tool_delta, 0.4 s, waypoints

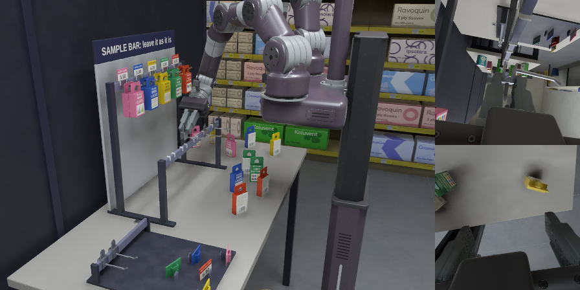R 240 402 1651, 0 100 0, 36 0 93, 94. L -105 407 1259, -28 58 -76, 94 0 -35, 15. Base. Camera 1480, 0 35 94, 100 -1 0

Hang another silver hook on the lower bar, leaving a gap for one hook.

R500500500500500500500 L507499507501502499490
